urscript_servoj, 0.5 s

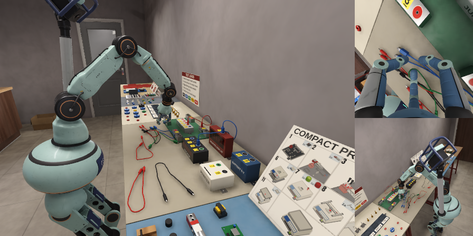R joints -17 35 98 30 48 71, 443 252 68, -17 37 -91, 22 -89 -41, 29, tips 0 -21 146, 17 10 145, -22 13 146. Torso joints 287. Base. Camera 236 -915 499, 25 91 -33, 96 -27 -1
servoj([-0.3051, 0.6164, 1.7027, 0.5300, 0.8326, 1.2316])
rq_move(204)
set_thumb([0.000, -0.021, 0.146])
set_index([0.017, 0.010, 0.145])
set_middle([-0.022, 0.013, 0.146])
set_torso([0.287])
set_base([0.000, 0.000, 0.0000])

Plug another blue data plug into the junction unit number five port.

servoj([-0.1756, 0.6752, 1.7902, 0.9287, 0.9403, 0.7135])
rq_move(197)
set_thumb([0.000, -0.024, 0.147])
set_index([0.021, 0.012, 0.147])
set_middle([-0.021, 0.012, 0.147])
set_base([0.000, 0.000, -0.0001])
